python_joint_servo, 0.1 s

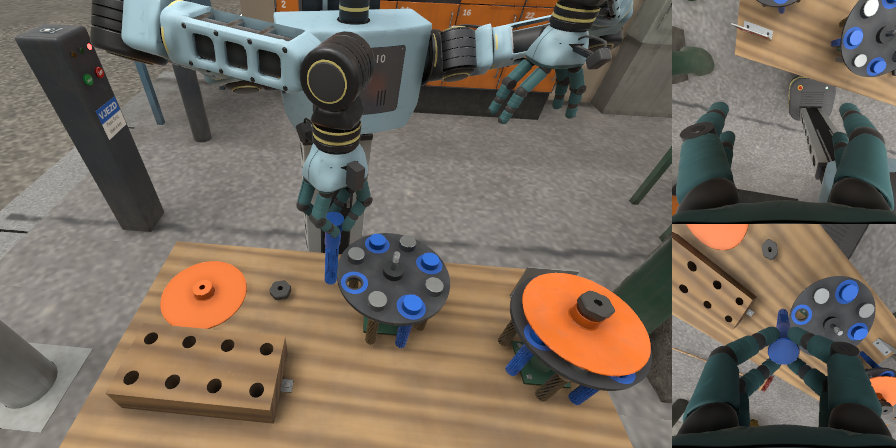R joints 125 32 -112 97 -62 86 124, 465 -118 1077, 1 -1 -100, -40 92 -1, 7, tips 19 -12 129, 19 11 129, -19 11 129, -19 -11 129. L joints 128 71 -88 121 -58 114 -33, 329 272 1162, 0 0 -100, 0 -100 0, 112, tips 19 66 131, 19 -66 131, -19 -66 131, -19 66 131. Torso joints 684. Base. Camera 845 -198 1441, -70 15 -69, 19 98 2
right.servo_j([2.186, 0.564, -1.949, 1.685, -1.075, 1.501, 2.164])
right.gripper.move(0.007)
right.move_thumb(0.019, -0.012, 0.129)
right.move_index(0.019, 0.011, 0.129)
right.move_middle(-0.019, 0.011, 0.129)
right.move_ring(-0.019, -0.011, 0.129)
left.servo_j([2.229, 1.245, -1.538, 2.119, -1.013, 1.998, -0.569])
left.gripper.move(0.112)
left.move_thumb(0.019, 0.066, 0.131)
left.move_index(0.019, -0.066, 0.131)
left.move_middle(-0.019, -0.066, 0.131)
left.move_ring(-0.019, 0.066, 0.131)
torso.move(0.684)
base.move(0.000, 0.000, 0.000)

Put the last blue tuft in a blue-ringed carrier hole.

right.servo_j([2.172, 0.450, -1.931, 1.650, -1.040, 1.465, 2.266])
right.gripper.move(0.000)
right.move_thumb(0.018, -0.003, 0.125)
right.move_index(0.019, -0.004, 0.122)
right.move_middle(-0.019, -0.004, 0.122)
right.move_ring(-0.019, 0.005, 0.122)
left.servo_j([2.230, 1.243, -1.537, 2.118, -1.011, 1.998, -0.568])
